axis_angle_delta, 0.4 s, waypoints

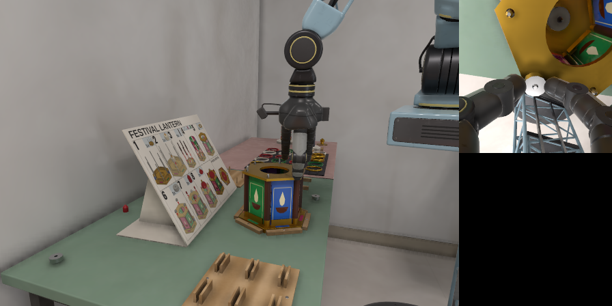R 355 338 163, 4 -8 -100, 40 -91 9, 19, tips 0 -22 175, 30 103 173, 0 20 178, -30 98 176. Camera 88 1027 357, 55 -81 -21, -82 -57 0

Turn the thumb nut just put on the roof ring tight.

position: 0.0 0.0 0.1; rotation: -0.01 0.00 -1.00 14.8; gripper: 0.4; thumb: 0.0 1.8 -0.7; index: 0.0 0.5 -0.3; middle: 0.0 -2.6 -1.1; ring: 0.0 0.0 0.0
